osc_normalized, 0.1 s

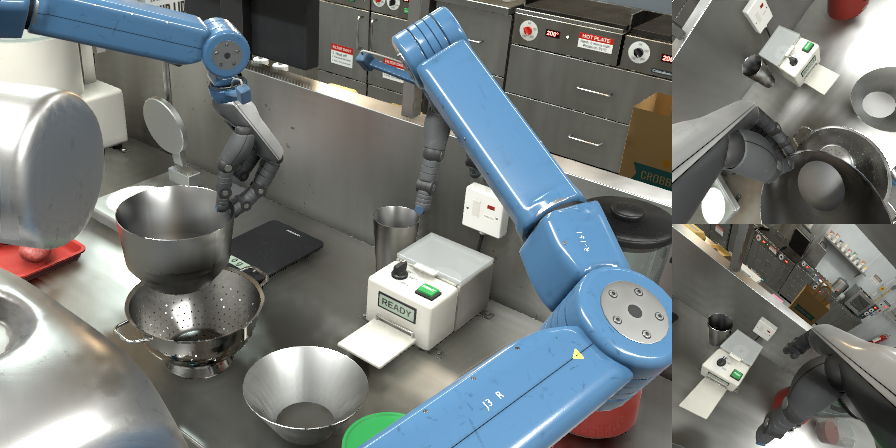R 833 35 377, 0 0 -100, 100 0 0, 136, tips 21 -16 175, 33 148 177, 9 149 178, -14 57 94, -30 55 84. L 690 401 266, -45 15 -88, -85 25 47, 0, tips 21 -56 176, 32 -76 178, 7 -76 177, -14 -61 79, -31 -59 72. Camera -124 -545 906, 67 57 -48, 66 -75 2

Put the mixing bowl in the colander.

[0.000, 0.000, 0.000, 0.000, 0.000, 0.000, -1.00, 0.000, 0.000, 0.000, 0.000, 0.000, 0.000, 0.000, 0.000, 0.000, 0.000, 0.000, 0.000, 0.000, 0.000, 0.000, -0.012, -0.070, 0.002, 0.005, 0.004, 0.013, 1.00, 0.000, 0.000, 0.000, 0.000, 0.000, 0.000, 0.000, 0.000, 0.000, 0.000, 0.000, 0.000, 0.000, 0.000, 0.000]
